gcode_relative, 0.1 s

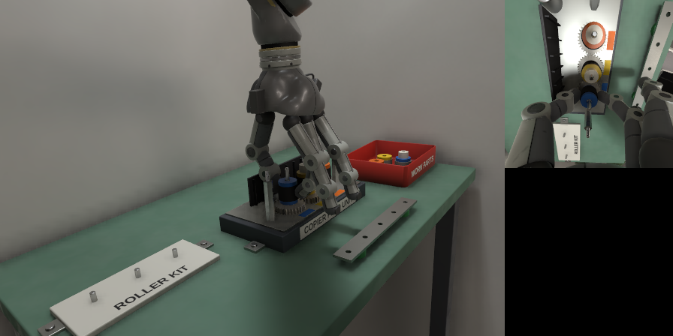R 613 -39 73, 0 0 -100, -98 -21 0, 28, tips 0 -26 176, 30 95 177, 0 25 177, -30 95 177. Camera 180 319 276, 79 -54 -30, -58 -81 -9

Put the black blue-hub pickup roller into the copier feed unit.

G91 G1 X0.0 Y0.0 Z0.0 A0.0 B0.0 C0.0 S32.3
M100 (thumb) 0.0 -1.7 0.0
M100 (middle) 0.0 1.7 0.0
